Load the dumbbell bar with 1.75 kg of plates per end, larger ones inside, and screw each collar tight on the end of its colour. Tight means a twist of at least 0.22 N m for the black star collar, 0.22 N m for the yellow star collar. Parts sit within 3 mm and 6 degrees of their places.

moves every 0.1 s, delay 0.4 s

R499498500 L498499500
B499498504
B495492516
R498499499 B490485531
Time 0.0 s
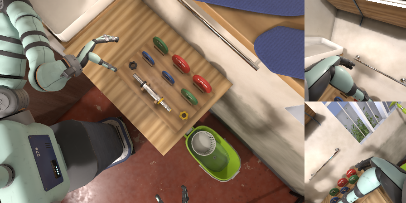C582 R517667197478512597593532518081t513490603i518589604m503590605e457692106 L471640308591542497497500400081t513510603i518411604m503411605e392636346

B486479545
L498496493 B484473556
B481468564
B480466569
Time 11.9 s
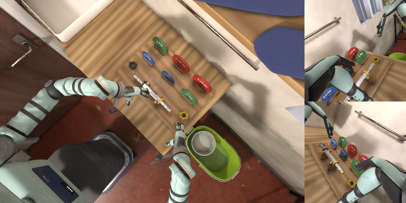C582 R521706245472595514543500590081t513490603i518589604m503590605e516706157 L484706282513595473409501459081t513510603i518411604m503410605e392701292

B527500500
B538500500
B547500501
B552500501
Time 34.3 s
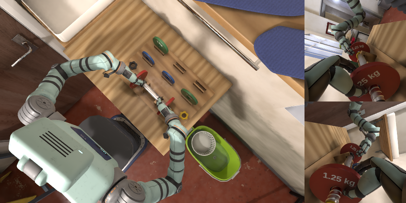C582 R514738283513587548433472569039t512512605i517563606m503563606e524740184 L484738313548587512433528568039t512488605i518437605m504436605e381731322

L500498498t500494500
Rt500507499
hold
Rt501504500i500503500m500503500 Lt501496500i500497500m500497500
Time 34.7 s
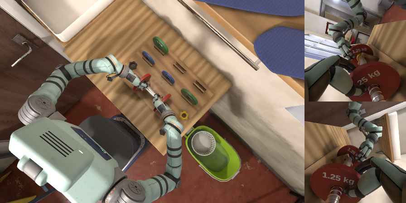C582 R510738286513587548433472569037t513514604i517563606m503563606e523741188 L487738310548587512433528568037t513486604i518437605m504436605e385732321

R500496499t501503500i500504500m500504500 L499497500
R501494498 L498495500t501497499i500497500
R502488497t500503500 L498489502
R504482498t500502500 L498483503
R505478500499501500500t500500499 L498479505500499501500t500499500
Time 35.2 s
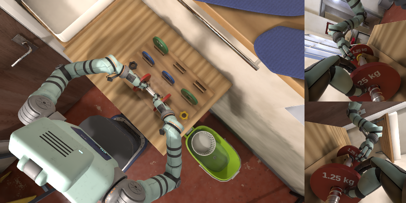C582 R510738286513587548433472568037t513514604i517564606m503563606e523741188 L487738309548587512433528569038t512487605i518436605m504436605e385732321

R505477502497503501500t500497500 L500477507499497502500t500503500
R505481505495506502500t499496500e514486517 L502481509499494504500
R505487508493509503500e511488519 L502486510498492506500t500503500
R505493510491511504500t500498500e510487520 L502492512497489508500
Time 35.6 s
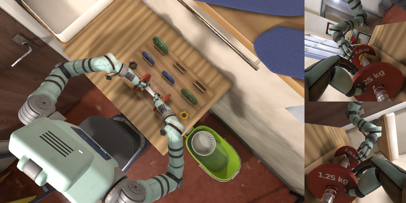C582 R511733286513587548433472568038t513516604i517567606m503567606e526738189 L487733310548587512433528568038t513484604i518433605m503433605e385730323

R504497511490513505500 L503496513496487509500
R504498512491514505500 L503498514496486509500
R504498512492514505500 L503499513496485508500e510491505
R504498511492514506500 L503498513496485508500e510492504
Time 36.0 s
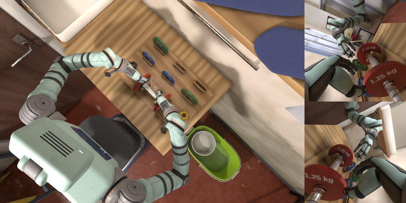C582 R514726288514591540440476576041t513513604i517567606m503567606e532732195 L487726315542590514426525562041t513487604i518433605m503433605e388723329

R504499511492514506500 L503499514496485507500
R505499511494515506500 L503499514496485506500
R505499511495516506500 L502498514496484506500
R505499511495515506500 L502499514495484505500
